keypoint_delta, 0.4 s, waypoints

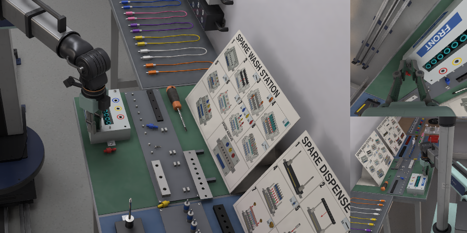R -143 1076 1148, 0 100 0, 52 0 85, 13. Base. Camera 1137, 6 66 75, 100 -9 0

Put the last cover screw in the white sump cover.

R500492500495500492505500508 B501500500
